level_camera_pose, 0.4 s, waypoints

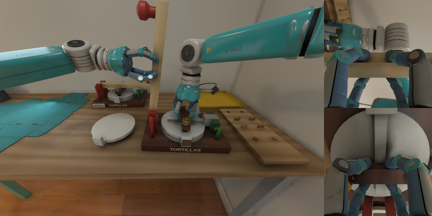R 84 240 341, -4 100 1, -73 -3 -68, 36, tips 0 -23 123, 24 0 122, 0 26 123, -26 0 123. L -21 62 342, 99 12 -3, 10 -70 71, 36, tips 0 24 122, 25 0 122, 0 -25 122, -25 0 122. Base. Head 14 31. Camera 326, 0 52 85, 100 0 0
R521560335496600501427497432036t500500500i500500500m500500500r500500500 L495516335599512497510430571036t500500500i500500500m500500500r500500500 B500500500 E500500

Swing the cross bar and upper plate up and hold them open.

R523552335471596501430480432021t500527484i466500477m500463476r537500476 L495515335599512497510430571021t500476486i465500478m500535478r535500478
